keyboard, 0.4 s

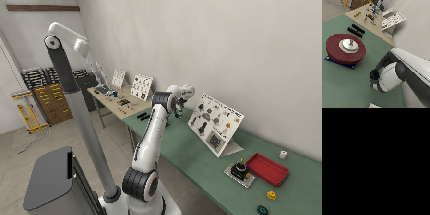R 81 639 1110, 0 100 0, -43 0 90, 19, tips 21 39 176, 21 95 178, 9 64 89, -14 61 79, -31 59 72. Base. Camera 715, -4 44 89, 100 10 0

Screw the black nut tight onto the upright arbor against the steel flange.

> a77 r48 s11 q13 x15
